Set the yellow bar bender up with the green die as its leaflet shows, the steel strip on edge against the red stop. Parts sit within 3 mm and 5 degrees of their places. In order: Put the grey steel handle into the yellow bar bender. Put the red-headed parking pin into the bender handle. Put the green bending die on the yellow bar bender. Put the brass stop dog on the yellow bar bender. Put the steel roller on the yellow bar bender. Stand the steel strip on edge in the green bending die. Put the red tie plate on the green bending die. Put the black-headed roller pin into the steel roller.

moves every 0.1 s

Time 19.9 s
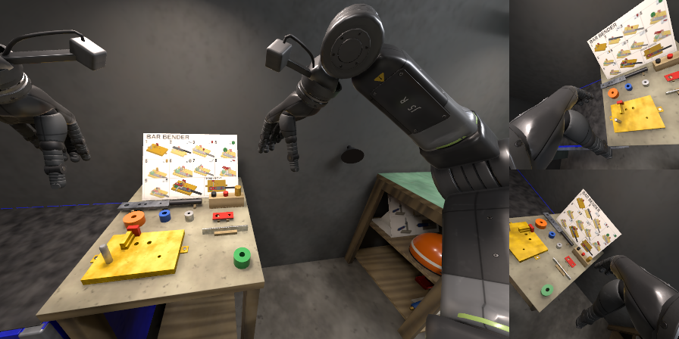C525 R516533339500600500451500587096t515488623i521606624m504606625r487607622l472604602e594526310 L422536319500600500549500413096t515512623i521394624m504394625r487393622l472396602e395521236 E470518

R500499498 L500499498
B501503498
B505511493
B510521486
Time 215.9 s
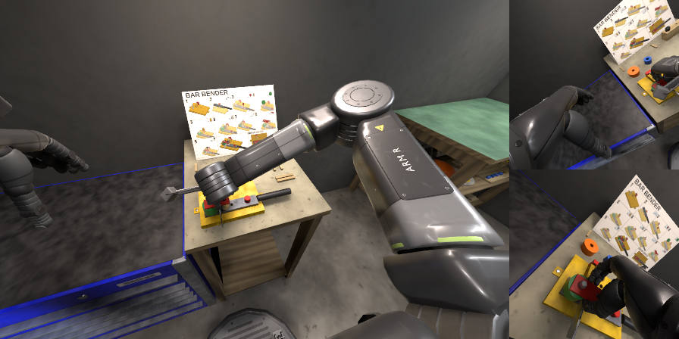C544 R472612334501600505471496596035t515516625i524566626m507566625r490543556l478542551e551536326 L424556295501600501529500404096t515513623i521394624m504394625r488393621l472397603e370548241 E483540

R502493500t500498500i500502500m500503500
R503485503t500495500i500507500m500507500r500499501l500499501
R506478508500501500500t500497500i500510500m500510500r500499502
R514481523499503500500t501500500r500498506l501498505
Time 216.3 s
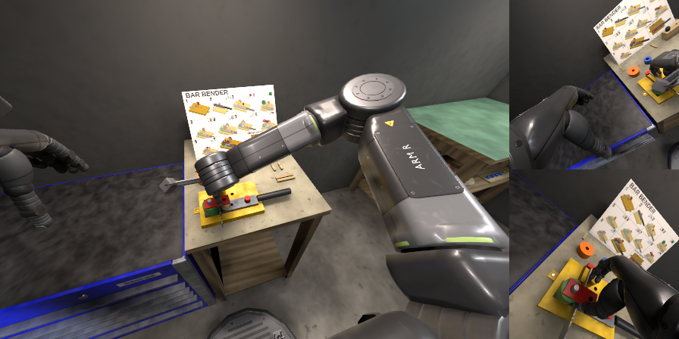C544 R474606337501600505472496596047t514512625i524574626m507575626r490542557l478541552e554534326 L424556295501600501529500404096t515513623i521394624m504394625r488393621l472397603e370548241 E483540

R522489537499504500500t501503500r500499504l501499504
R526494545499504501500t500504500l501498504
R527495547500504501500r500498503l501499503
R526496546500504500500r500498503
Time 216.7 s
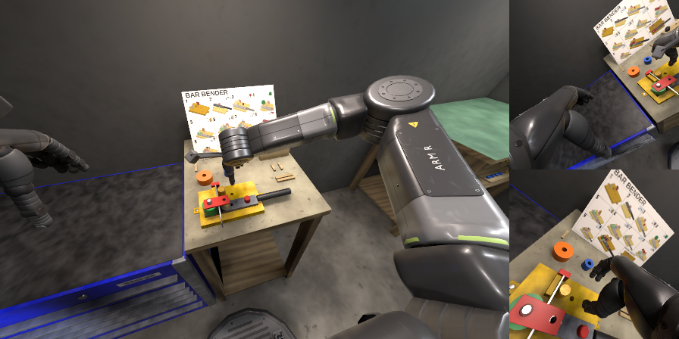C544 R484604356500600503478497598046t515516625i524577626m507577626r490540563l479538557e565534325 L424556295501600501529500404096t515513623i521394624m504394625r488393621l472397603e370548241 E483540

R526496545499505500500r500499503l500500502
R526495546499505500500
R526495546500505501500r500501501l500500501
R526495546500504501500r500501501l500501501
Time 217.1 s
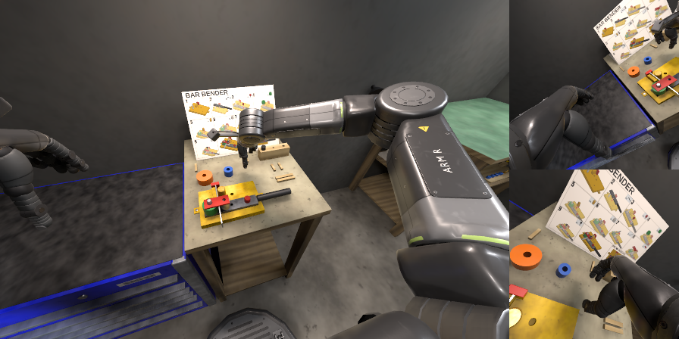C544 R494602375500600502485498599046t515516625i524577626m507577626r491540565l479539559e571536324 L424556295501600501529500404096t515513623i521394624m504394625r488393621l472397603e370548241 E483540

R526495545500504500500r500501501e506503499
R526495546500504500500l500500501e499502501
R526495546500505500500
R525495544500505500500
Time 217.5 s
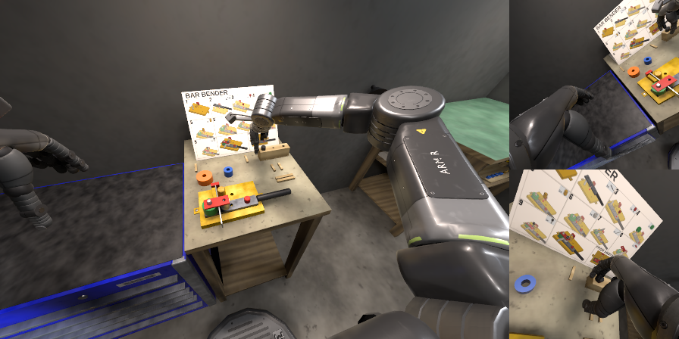C544 R505601395500600500491500600046t515516625i524577626m507577626r491540566l478539560e572538325 L424556295501600501529501404096t515513623i521394624m504394625r488393621l472397603e370548241 E483540

R524497542500504500500
R521498537500503501500
R517500530500503501500
R510506518
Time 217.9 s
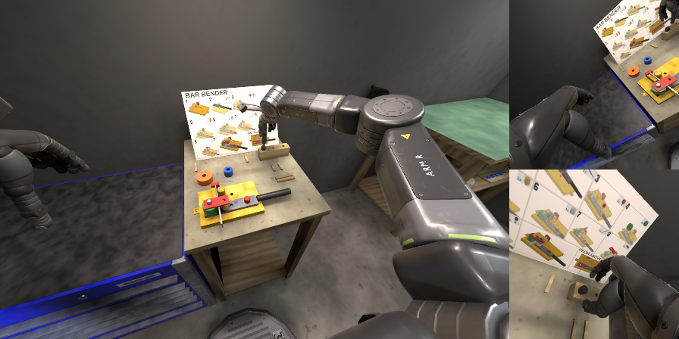C544 R513601409500600499496501600046t515516625i524577626m507577626r491540566l478539560e568542326 L424556295500600501529500404096t515513623i521394624m504394625r488393621l472397603e370548240 E483540

R505511508501501500500
R502509502
hold
hold
hold
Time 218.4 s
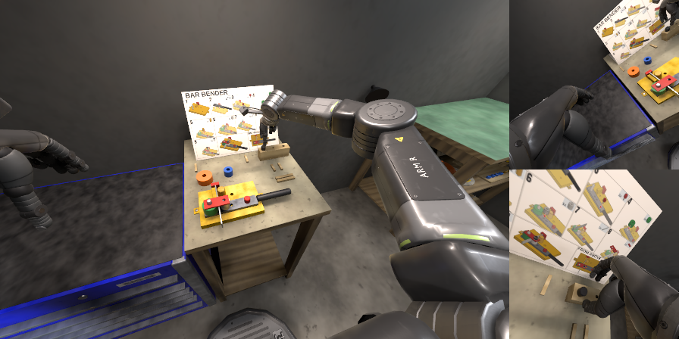C544 R514604411500600500496500600046t515516625i524577626m507577626r491540566l478539560e567544327 L424556295500600501529500404096t515513623i521394624m504394625r488393621l472397603e370548241 E483540

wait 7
R501499499
hold
R501501499500501500500t500504500i500496500m500496500
R500508499t500505500i500495500m500494500
R500515499500501499500t500505500i500494500
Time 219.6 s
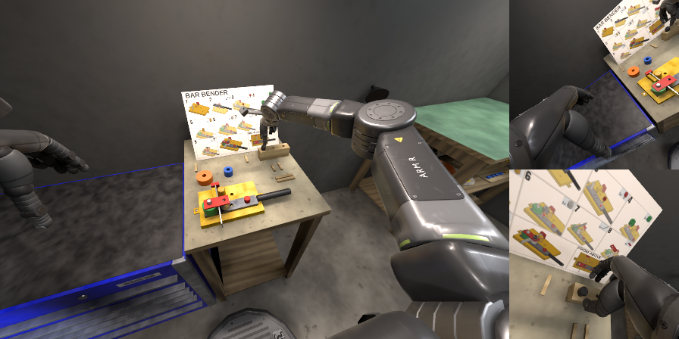C544 R514606411500600500497500600040t515519625i524574626m507574626r491540566l478539560e566545327 L424556295501600501529500404096t515513623i521394624m504394625r488393621l472397603e370548241 E483540

R500517499t500505500i500494500m500494500
R500515499t500504500i500494500m500494500
R500512499t500505500i500494500m500494500
R500508499t500505500i500494500m500494500
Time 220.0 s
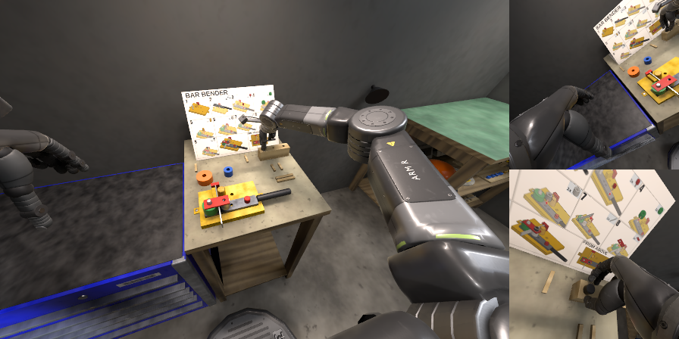C544 R513613410501600500497500600027t515524625i524566626m507566626r491540566l478539560e565548327 L424556295501600501529500404096t515513623i521394624m504394625r488393621l472397603e370548240 E483540

R501504499t500505500i500494500m500494500
Rt500505500i500494500m500494500
Rt500505500i500494500m500494500
Rt500502499i500498499m500498499
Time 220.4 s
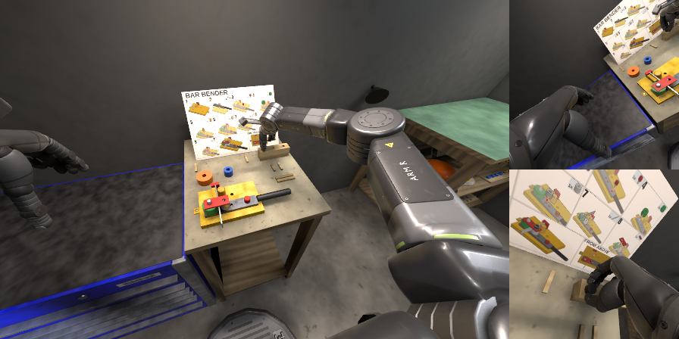C544 R513614411501600500497500600017t515529625i524560626m507561626r491540566l478539560e565549327 L424556295501600501529500404096t515513623i521394624m504394625r488393621l472397603e370548241 E483540

Rt500506498i499497498m500497498l500500499
Rt501511497i499495498m499495497r500500497l501500497
Rt501513496
Rt501512497r499500497l501501497
